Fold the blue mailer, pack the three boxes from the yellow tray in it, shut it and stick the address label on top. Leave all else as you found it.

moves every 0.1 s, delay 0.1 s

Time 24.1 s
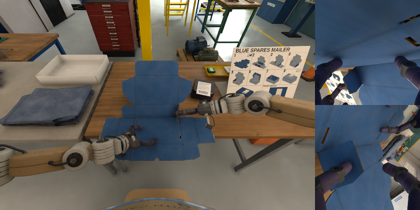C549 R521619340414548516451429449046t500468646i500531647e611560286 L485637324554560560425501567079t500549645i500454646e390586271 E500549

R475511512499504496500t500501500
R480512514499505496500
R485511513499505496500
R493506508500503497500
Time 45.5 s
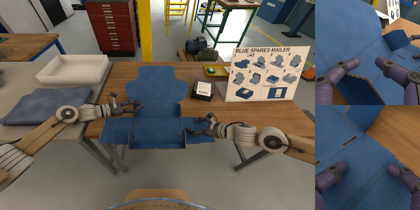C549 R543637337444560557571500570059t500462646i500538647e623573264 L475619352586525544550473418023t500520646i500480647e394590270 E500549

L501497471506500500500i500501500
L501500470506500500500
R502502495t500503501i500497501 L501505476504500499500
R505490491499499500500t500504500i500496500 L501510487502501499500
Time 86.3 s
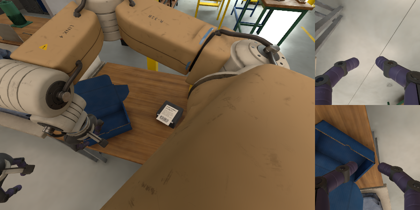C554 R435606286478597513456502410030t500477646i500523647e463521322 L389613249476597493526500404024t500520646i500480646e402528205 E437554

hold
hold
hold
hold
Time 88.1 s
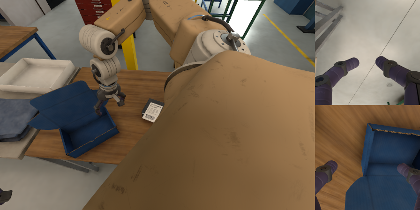C555 R449620334479598502424485437091t500446646i500554647e501529365 L387613239476597491535500406024t500520646i500480646e404528196 E432555

R536514535501510494500
R537514536501510494500e532506507
R537515536501510493500
R536514536502510493500
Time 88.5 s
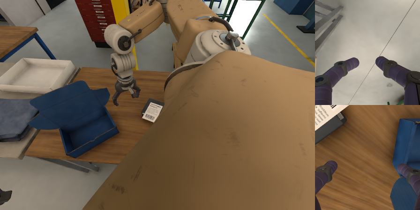C555 R464627350489599505415493448091t500446646i500554647e515532369 L387613239476597491535500406024t500520646i500480646e404528196 E432555

R536514535502510494500
R535514535501509494500
R537515536501509493500
R537515536502510493500
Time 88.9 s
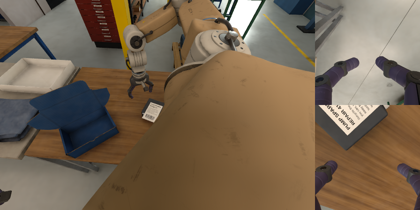C555 R479633366499600507408502461091t500446646i500554647e526536369 L387613239476597491535500406024t500520646i500480646e404528196 E432555

R537515536502510494500
R536514536502510494500
R536514536502510493500
R536514535501509493500
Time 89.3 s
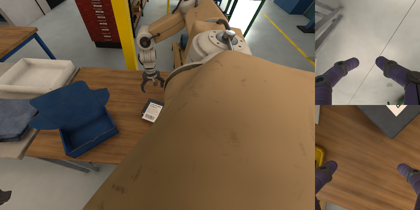C555 R495641382510599508404511475091t500446646i500554647e530538369 L387613239476597491535500406024t500520646i500480646e404528196 E432555

R536514536501509494500
R536514536502510494500
R536514536502510494500
R536513534502509494500
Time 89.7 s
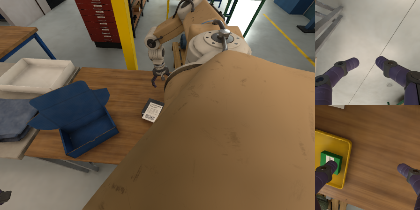C555 R509647396519598507403520488091t500446646i500554647e528541369 L387613239476597491535500406024t500520646i500480646e404528196 E432555

R538510528503509496500
R542506520504509498500e506515497
R548500508505509501500
R554494497506509504500
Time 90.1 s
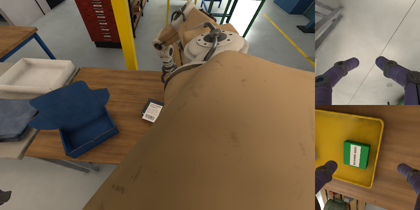C555 R529653410526596507403526504091t500446646i500554647e531547368 L387613239476597491535500406024t500520646i500480646e404528196 E432555

R553491492507508506500
R555491491507508506500
R553492491506508507500
R553492491506508507500e537486484
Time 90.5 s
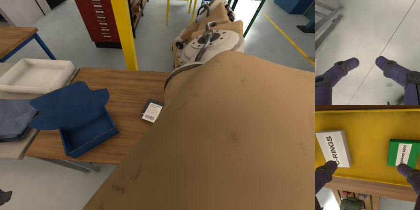C555 R551650408520597513403517518091t500446646i500554647e552539363 L387613239476597491535500406024t500520646i500480646e403528196 E432555

R554492491506508506500e534488484
R555492491507508506500
R555491491507508506500
R550491491506508506500e525497482
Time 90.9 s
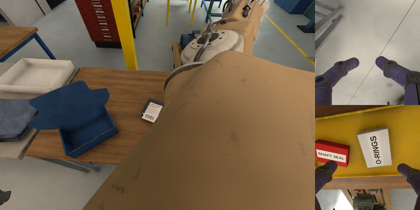C555 R574647405513597521405506531091t500446646i500554647e565533355 L387613239476597491535500406024t500520646i500480646e403528196 E432555

R530494494e517502487
R511498496501501502500e506503495
hold
hold
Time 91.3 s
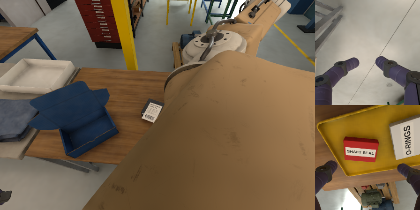C555 R585646403509597524407500536091t500446646i500554647e570534352 L386613239476597491535500406024t500520646i500480646e403528196 E432555

R500498499
hold
R502501499500501500500
R503506501501502500500e502514498 Le501500502
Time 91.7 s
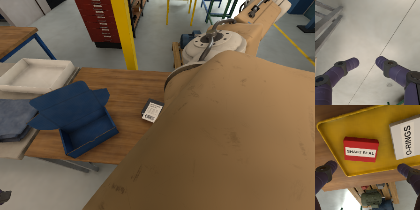C555 R585646403509597524407500536091t500446646i500554647e570534352 L387613239476597491535500406024t500520646i500480646e403528196 E432555

R506507507503502499500e513527487
R506511503501502499500e516539480
R504515496498502500500e507540487
R502516497499502501500e498533495
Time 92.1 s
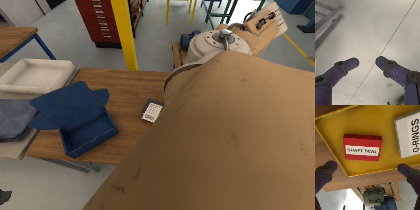C555 R587650405511596525408500539091t500446646i500554647e575544347 L387613239476597491535500406024t500520646i500480646e403528196 E432555

R503516501500502500500e492533498
R503517501e488535499
R502516500e485530501
R500512499500500500500e486523504
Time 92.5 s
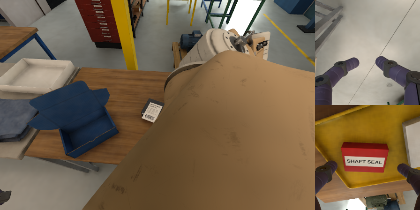C555 R589660406511597524409500541091t500446646i500554647e571561344 L387613239476597491535500406024t500520646i500480646e403528196 E432555

R500505499e491511504
R500500498
hold
Rt500508500i500494500
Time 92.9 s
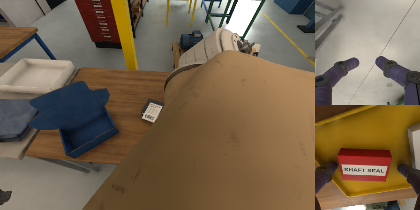C555 R589662406510597524409500541091t500446646i500554646e569564345 L387613239476597491535500406024t500520646i500480646e403528196 E432555

R500498499i500494500
Rt500506500
Rt500501500i500494501
Ri500494500
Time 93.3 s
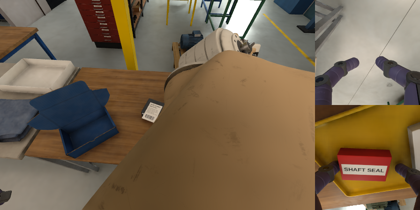C555 R589662406511597524409500541080t500452646i500550646e569564345 L387613239476597491535500406024t500520646i500480646e403528196 E432555

hold
Rt500502500i500495500
Rt500503500i500495500
Rt500503500i500495501
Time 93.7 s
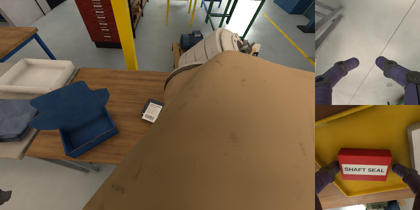C555 R589662406510597524409500541075t500453646i500545646e569564345 L387613239476597491535500406024t500520646i500480646e403528196 E432555

Rt500503500i500495500
Rt500503500i500495500
Rt500503500i500495500
Rt500504500i500495500
Rt500500499i500499500
Rt500504500i500494500
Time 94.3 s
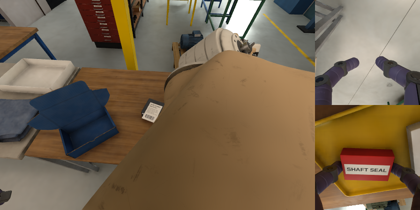C555 R589662406510597524409500541068t500457646i500541646e569564345 L387613239476597491535500406024t500520646i500480646e403528196 E432555

Rt500507499i500488499
R500493498t500508500i500487499
R500480497t500508499i500486498e511493495
R500473498t500509499e514489492
R500481498e507494497
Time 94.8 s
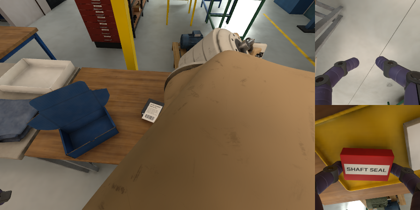C555 R589657406511597524409500541065t500458646i500539646e572562343 L387613239476597491535500406024t500520646i500480646e403528196 E432555

hold
hold
R500498499
hold
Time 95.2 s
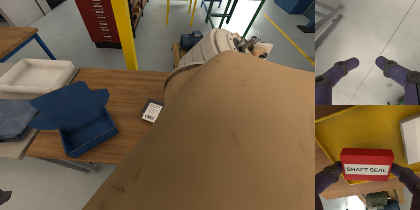C555 R588655406511597524409500541064t500458646i500539646e574560341 L387613239476597491535500406024t500520646i500480646e403528196 E432555

R493496499500499500500
R472492502499497501500e497504502
R455488506499494501500
R449486507499493501500
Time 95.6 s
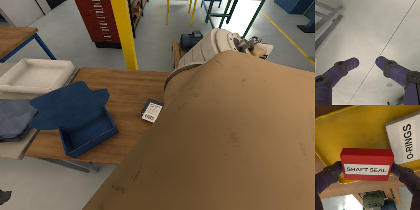C555 R578652407509597523407500537064t500458646i500539646e574561342 L386613239476597491535500406024t500520646i500480646e403528196 E432555

R447485507499492501500
R448486507498493501500
R448486506498493502500
R449486506498493502500
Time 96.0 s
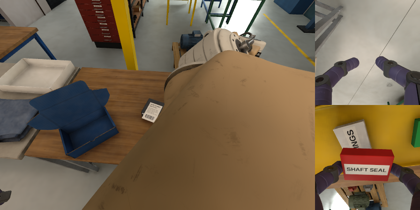C555 R555647411505597522404499527064t500458646i500539646e569559348 L387613239476597491535500406024t500520646i500480646e403528196 E432555

R448485506499493501500e476497520
R449486506499493501500e474492522
R450486503498491502500e475490520
R455488494498489502500e481494514
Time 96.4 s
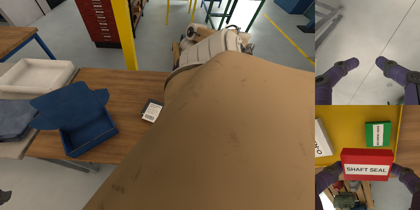C555 R533642414502598521401498515064t500458646i500539646e559557356 L387613239476597491535500406024t500520646i500480646e403528196 E432555

R459490483499487501500e490499506
R464493472500484501500e499497502
R467495465499482501500e501489503
R467496462499481501500e499481506
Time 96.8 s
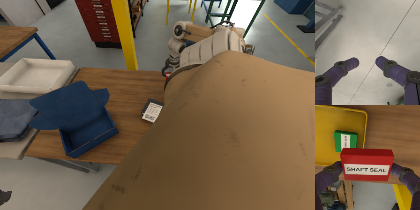C555 R518639406497598520400498496064t500458646i500539646e557556357 L387613239476597491535500406024t500520646i500480646e403528196 E432555

R466496462499480501500e494478509
R467496463498481501500e489477511
R467496463498481501500e483476513
R467496462499481501500e478476514
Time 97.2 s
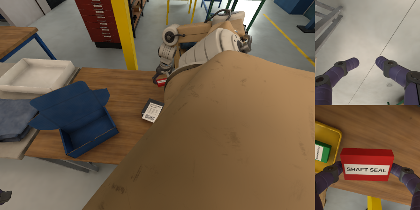C555 R503639391492598518405498468064t500458646i500539646e556548360 L387613239476597491535500406024t500520646i500480646e403528196 E432555

R467496462499481501500e474479513
R466495462498481501500e470482512
R466495464498481501500e468488510 Le500501502
R467496464499481501500e468495508 Le500501502
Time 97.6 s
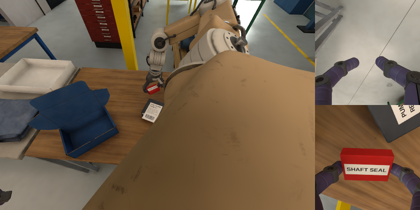C555 R489637375487598513418497443064t500458646i500539646e545539366 L387613239476597491535500406024t500520646i500480646e404528196 E432555

R466496462499481501500e467499506
R466496462499481501500e465501505
R467496464499481501500
R467496464499481501500
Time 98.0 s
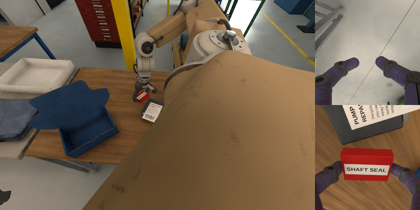C555 R472636357483598507440496420064t500458646i500539646e526537369 L387612239476597491535500406024t500520646i500480646e404527196 E432555

R467495465499482501500
R466495464499482500500
R467496465499482500500
R466496464499481501500
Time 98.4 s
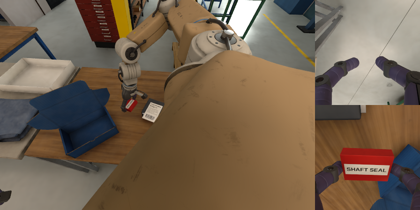C555 R457635342481598501464494407064t500458646i500539646e508537367 L387613239476597491535500406024t500520646i500480646e404527196 E432555

R467496467499481501500
R468498473500481501500
R468500478501481502500
R469502484501482503500e472501486
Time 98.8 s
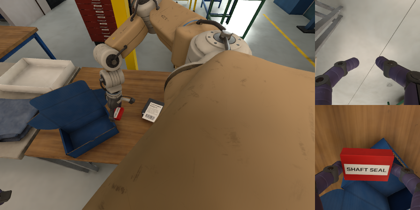C555 R443635330481598496492494400064t500458646i500539646e492537362 L387613239476597491535500406024t500520646i500480646e404527196 E432555

R469502486501482503500e474501486
R469502487501482503500e473501484
R469503487501482502500e474502483
R468502487501481503500
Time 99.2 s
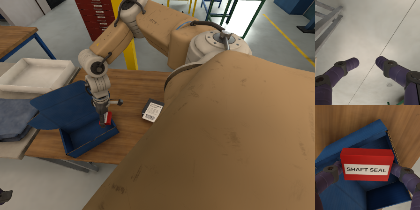C555 R429637325479597491519495402064t500458646i500539646e482538356 L388613239476597491535500406024t500520646i500480646e404528196 E432555

R468502486501481503500
R469503487502482503500
R470503487502482503500
R472506487501483502500
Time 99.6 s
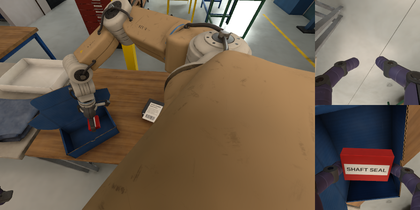C555 R415640319479597487546498411064t500458646i500539646e472540348 L388613240476597491535500406024t500520646i500480646e404528197 E432555

R477513489501486502500
R487525494501492502500
R495533497501497501500
R500535499
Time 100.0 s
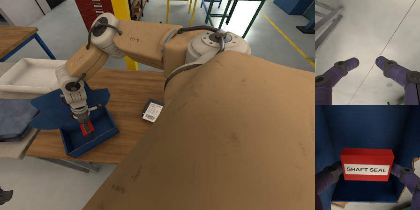C555 R408650316480597485558499419064t500458646i500539646e466548339 L388613240476597491535500406024t500520646i500480646e405528197 E432555

R501532500
R502525499500500501500
R502517498
hold
